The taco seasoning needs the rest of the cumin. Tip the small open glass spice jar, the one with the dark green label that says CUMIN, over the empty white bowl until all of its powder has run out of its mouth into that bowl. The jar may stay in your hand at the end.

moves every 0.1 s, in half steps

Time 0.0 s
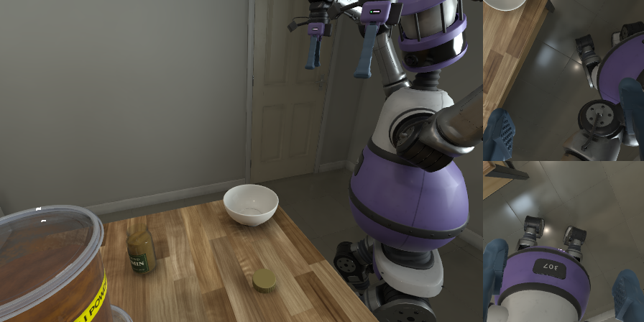C526 R561521477500600500541500591100e626484519 L566517393500600500541500591100e608493332

hold
L488506495500498504500e491508491
L470516486501494511500e475522477
L446530474503490519500e471534465
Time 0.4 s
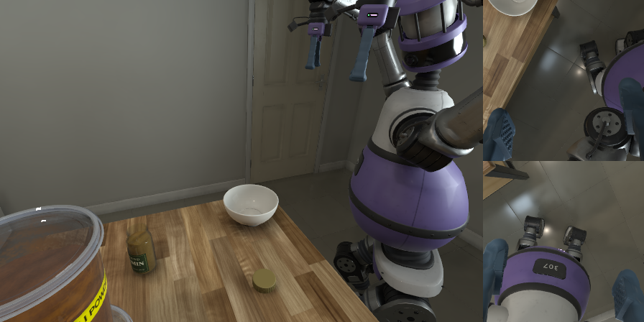C526 R561521477500600500541500591100e626484519 L562520391494600501538502592100e605496330

L424546465502486526500
L413554461503484528500
L413558461503484528500
L414560463502486526500
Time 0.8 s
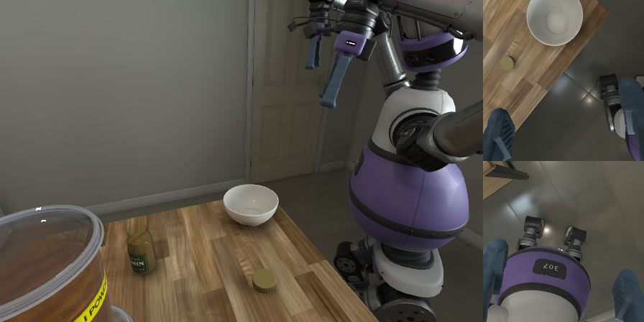C526 R561521477500600500541500591100e626483520 L543532382475597501526506596100e600506321

L414562463502488526500
L414564463502486526500e483550471
L417564464501486524500
L419564465501488524500
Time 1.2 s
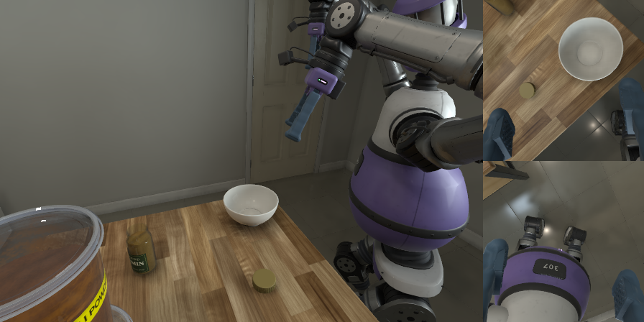C526 R561521477500600500541500591100e626483520 L524546374458591499515508598100e595517315

L417564466501488524500
L417566466501486524500
L417566466501486524500
L418566468501488524500
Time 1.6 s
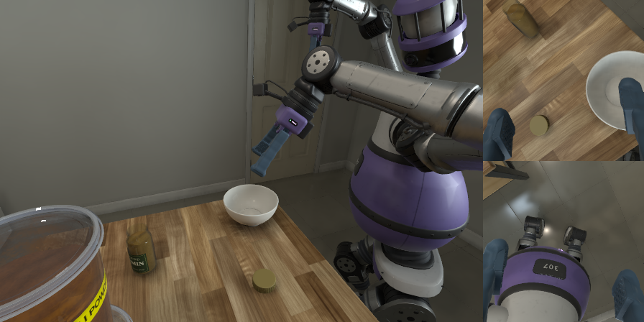C526 R561521477500600500541500591100e626483520 L506561367443582496504509600100e590528311

L420568467502488526500
L420568467502486526500
L420566467502486526500
L418568468502484526500
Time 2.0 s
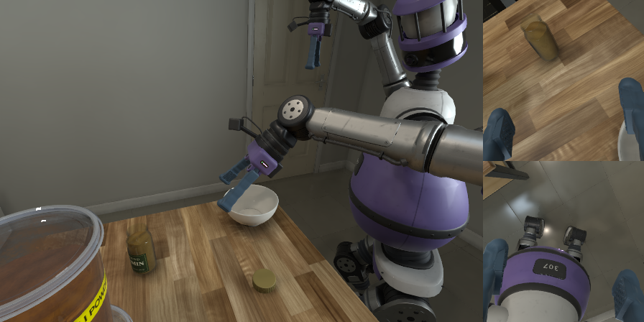C526 R561521477500600500541500591100e626483520 L488576360430570490493507600100e586534310

L418568468501484529500e460538505
L419568469502484530500e458548506
L425564471503482532500
L439550477503484528500
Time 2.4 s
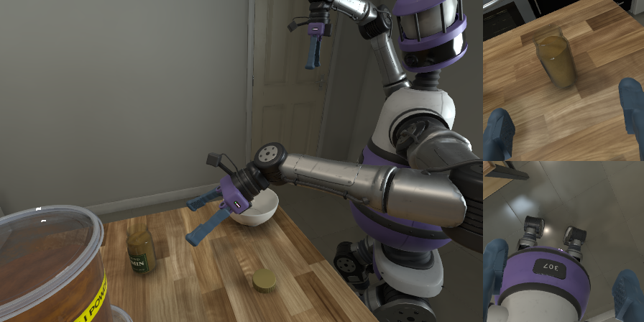C526 R561521477500600500541500591100e626484519 L471590354418554482480502598100e577545311

L456536484500490518500
L475520490500496509500
L491508496500498504500
L499500498
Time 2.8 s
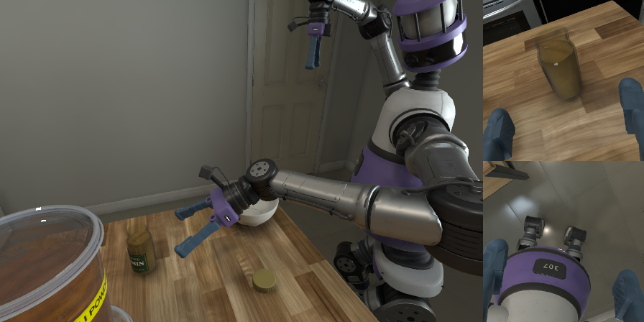C526 R561521477500600500541500591100e626484519 L466594352415549479476500597100e573553312

hold
hold
hold
L477510494
L453518491
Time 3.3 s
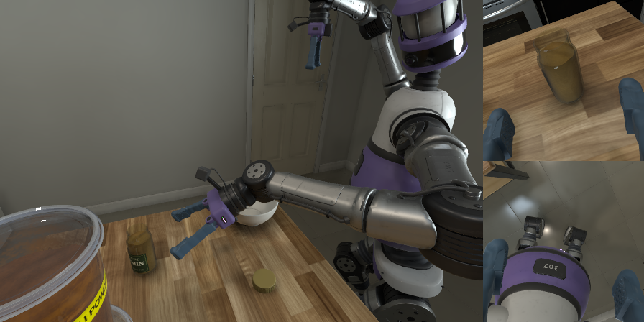C526 R561521477500600500541500591100e626484519 L463595351415549479476500597100e572555312

L437522487
L432520485
L436512485
L444508488500500500475
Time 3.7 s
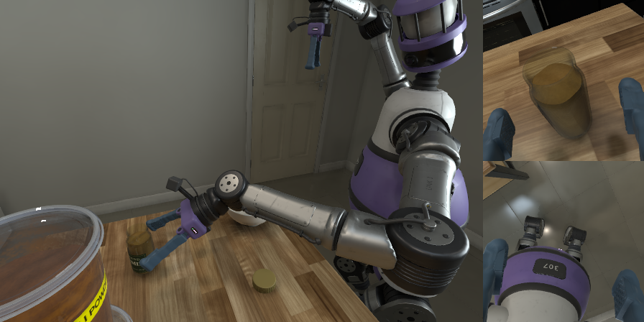C526 R561521477500600500541500591100e626484519 L449599348415549479476500597100e565569317

L460504491
L477502494
L489500497
hold
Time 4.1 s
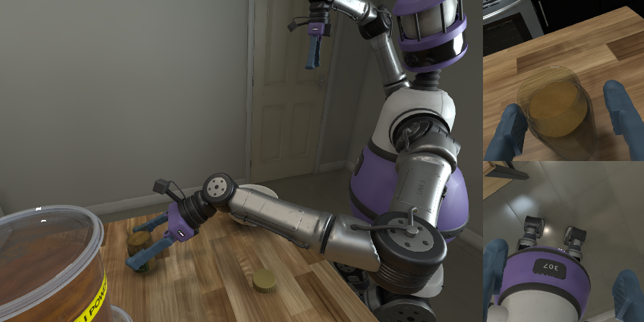C526 R561521477500600500541500591100e626484519 L444599347415549479476500597075e562574321

hold
L500500500498500501460
L502500499498500501460
L500500500500500500460
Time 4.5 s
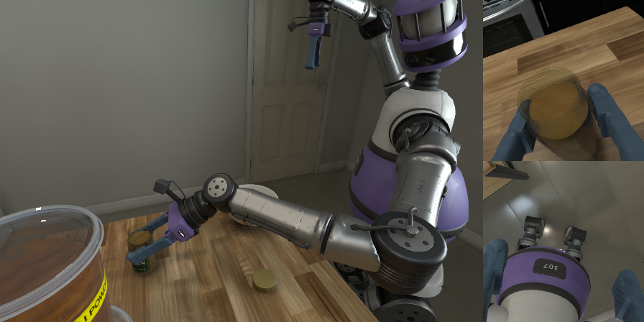C526 R561521477500600500541500591100e626484519 L444599347415549479476501597047e562574321

L500500500500500500490
L500500500500500500490
L500500500500500500490
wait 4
L501478502503502501500
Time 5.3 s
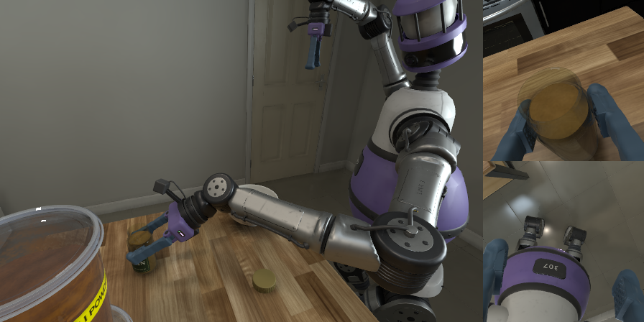C526 R561521477500600500541500591100e626484519 L444599347415549479477500597047e562574321

L505454504505504502500
L513432512515510503500
L522424520524516503500
L531424529530520502500
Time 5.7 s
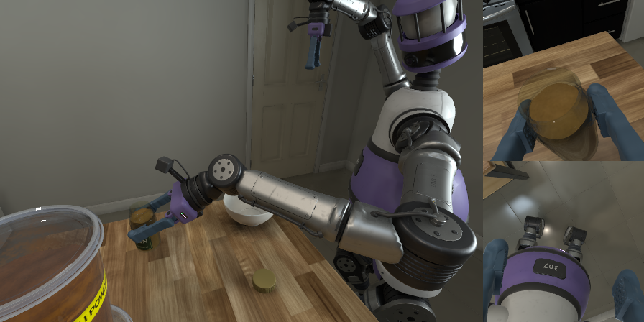C526 R561521477500600500541500591100e626484519 L448584350413549494485486598047e565566317

L539434536530520502500
L547444543530520502500
L554452549530520502500
L560462552530520502500
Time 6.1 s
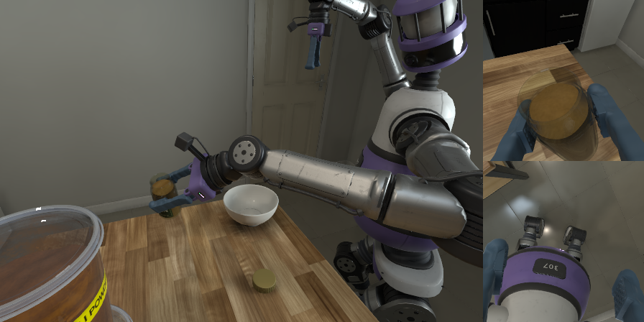C526 R561521477500600500541500591100e626484519 L458573360413545517500464593047e575550311

L565470557530520501500
L569480561530522498500
L573486564529522496500
L577494567529520494500
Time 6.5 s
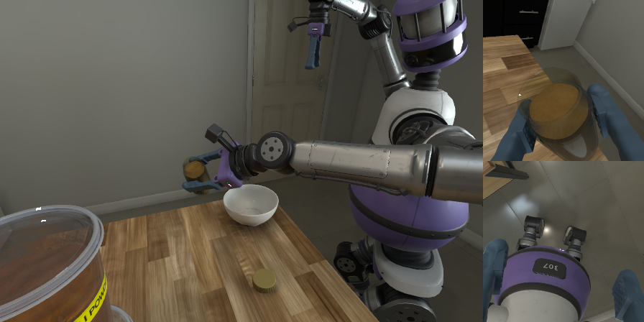C526 R561521477500600500541500591100e626484519 L474568374418540540513445582047e585536310

L579502567528520493500
L580510569529522490500e530472501
L581516571529522490500e526498494
L580524569526522489500e521534485
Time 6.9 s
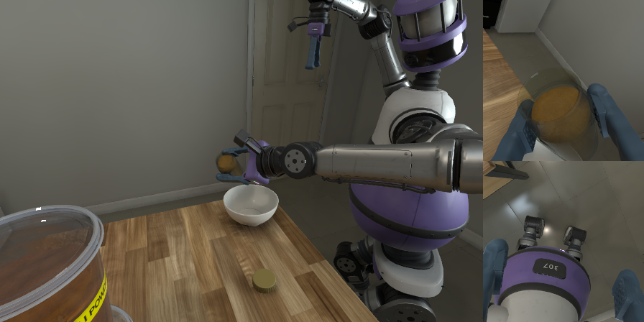C526 R561521477500600500541500591100e626484519 L491571388428535560520427566047e593531309

L580530569525522487500e515562481
L578534570524522486500e509572482
L575536567521522485500e507572483
L565534557518518486500e503562489
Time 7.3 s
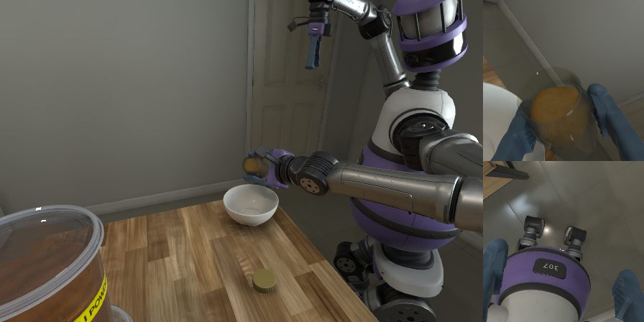C526 R561521477500600500541500591100e626484519 L508578402442530576521415549047e596545305

L550528544512514489500e496546497
L528516524506508495500e499526498
L508504507503504496500e498510501
hold
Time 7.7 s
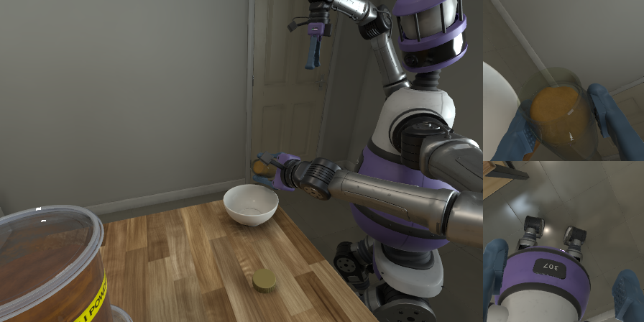C526 R561521477500600500541500591100e626484519 L513581407447529580519412544047e595551305

L500498500500500500500
hold
hold
L497502499508496494500
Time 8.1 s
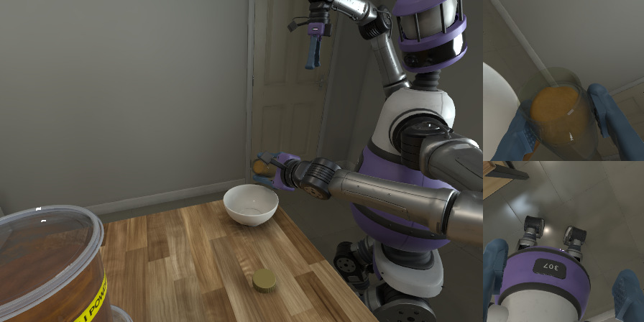C526 R561521477500600500541500591100e626484519 L513581407447528580519412544047e595551305

L497502499515494486500
L496502502520494481500
L496502502525492478500
L496500500527492477500
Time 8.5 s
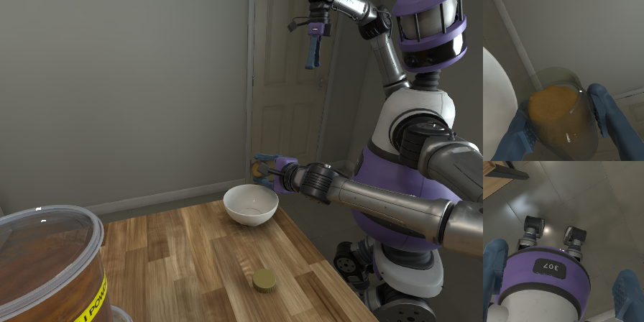C526 R561521477500600500541500591100e626484519 L512582407446523581503404529047e596555304

L497500499526492476500
L497500499526492476500
L496498497528494475500
L495498496528494475500
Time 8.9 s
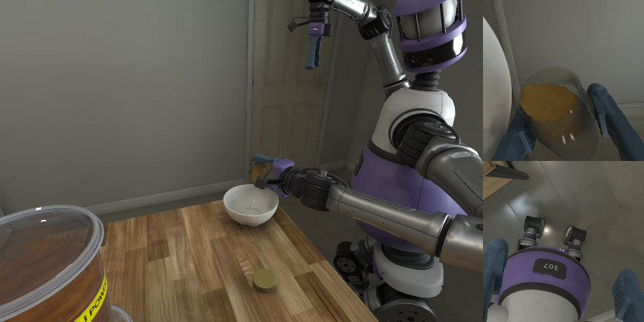C526 R561521477500600500541500591100e626484519 L511582407446516582483402508047e597562304

L495498494526494476500
L493496495526496476500
L494496496528496475500
L495496494528496475500
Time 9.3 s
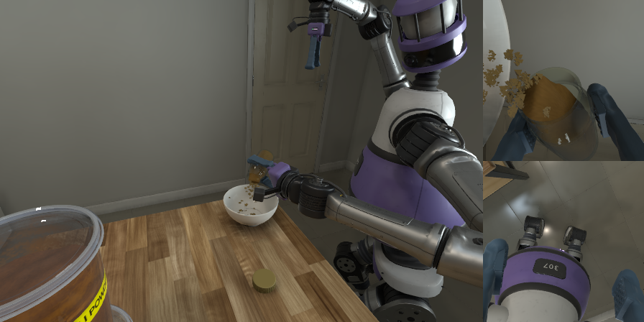C526 R561521477500600500541500591100e626484519 L510581406445510583464407487047e598568305

L495496491526496476500
L494494492527498477500
L494494492528498477500
L494494492528498475500
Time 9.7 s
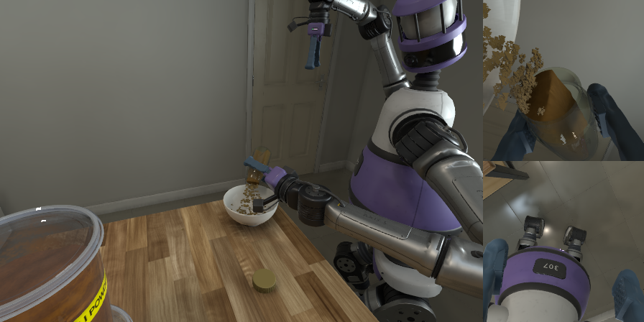C526 R561521477500600500541500591100e626484519 L508580404444502583449420468047e600574306

L494494492528500475500
L494494492526500476500
L493494490526500476500
L495494489526502476500
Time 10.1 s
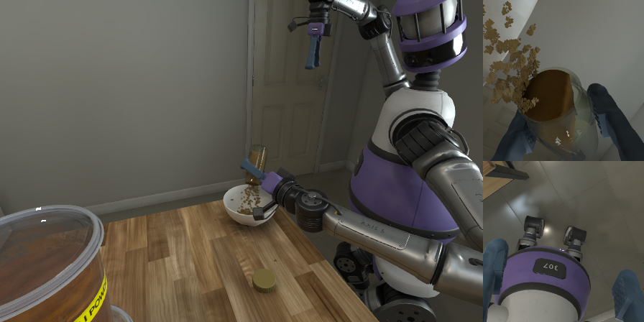C526 R561521477500600500541500591100e626484519 L507579402445496583435440454047e601577306

L495492489525502478500
L495494491521502480500
L495494494521502480500
L495494494520502481500
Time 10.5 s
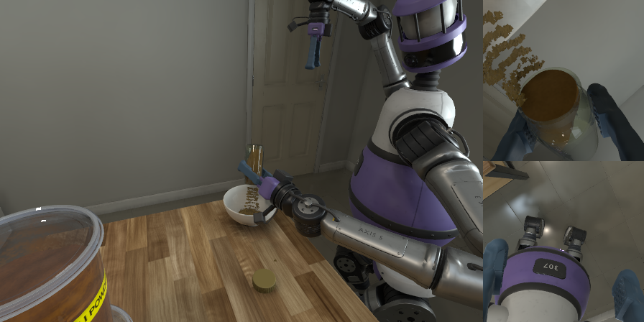C526 R561521477500600500541500591100e626484519 L506578400445490583426460446047e601579307

L496494493519502484500
L496496493517502485500
L496496493515502486500
L497496495515502486500
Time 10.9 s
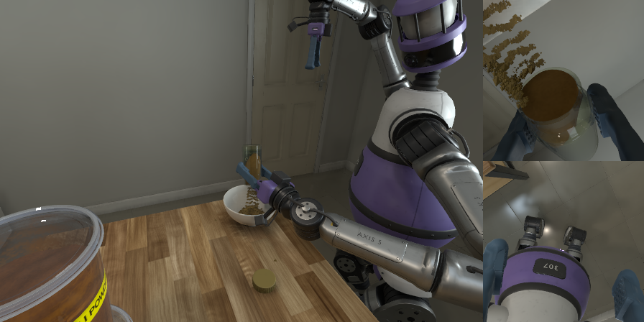C526 R561521477500600500541500591100e626484519 L505577398445486582421476443047e601580307

L497496495514502488500
L498496496512504489500
L498496496511504490500
L497496499508502494500
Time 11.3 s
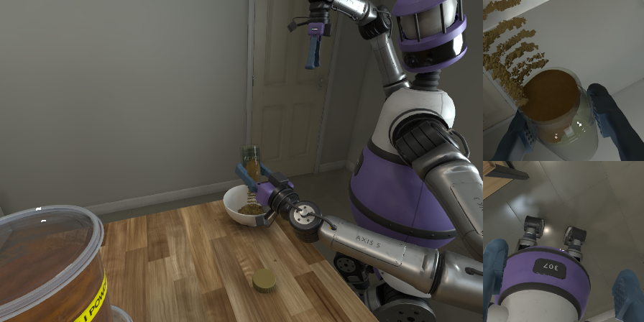C526 R561521477500600500541500591100e626484519 L504576397446483582418488444047e601581307

L497498499504500495500
hold
hold
hold
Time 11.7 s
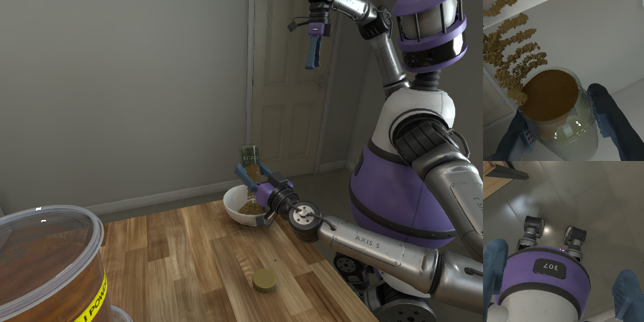C526 R561521477500600500541500591100e626484519 L504576397445483582418489443047e601581307

hold
hold
hold
hold
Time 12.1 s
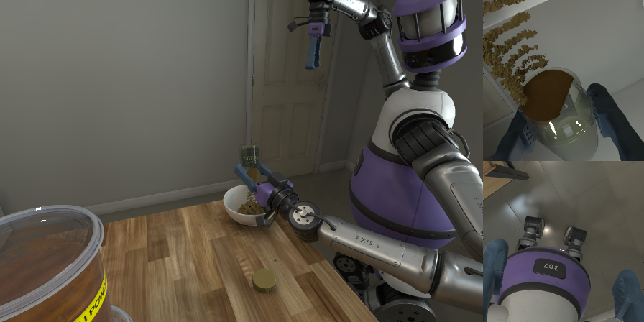C526 R561521477500600500541500591100e626484519 L504576397445483582418489443046e601581307

hold
hold
hold
hold
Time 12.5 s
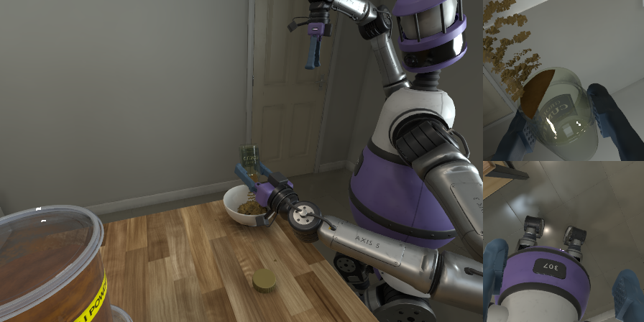C526 R561521477500600500541500591100e626484519 L504576397445483582418489443046e601581307

hold
hold
hold
hold
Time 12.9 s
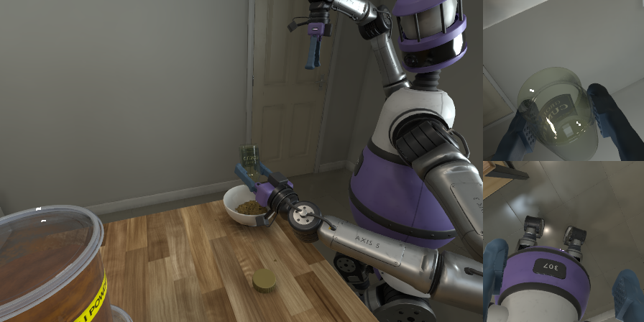C526 R561521477500600500541500591100e626484519 L504576397445483582418489443046e601581307

hold
hold
hold
hold
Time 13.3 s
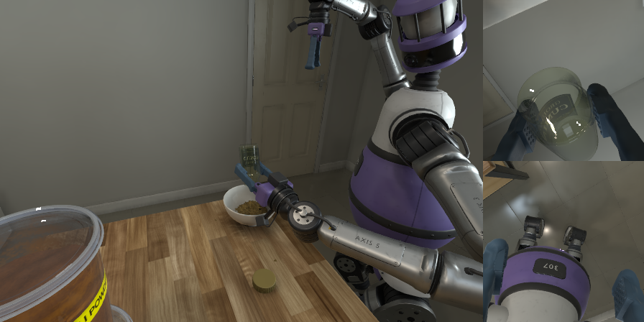C526 R561521477500600500541500591100e626484519 L504576397445483582418489443046e601581307

hold
hold
hold
hold
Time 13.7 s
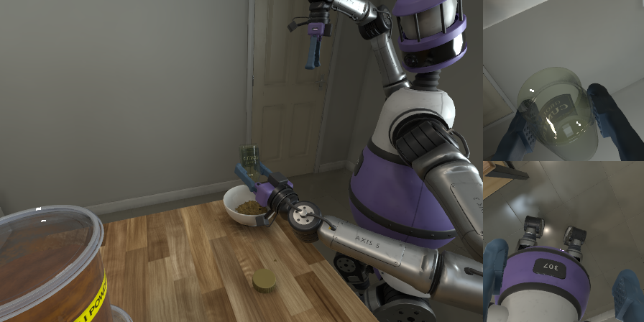C526 R561521477500600500541500591100e626484519 L504576397445483582418489443046e601581307

hold
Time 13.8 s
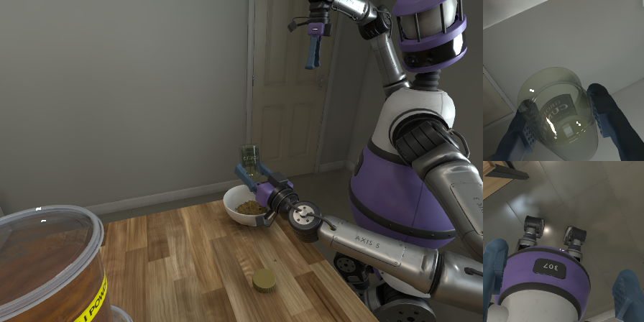C526 R561521477500600500541500591100e626484519 L504576397445483582418489443046e601581307

hold
hold
hold
hold
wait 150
done
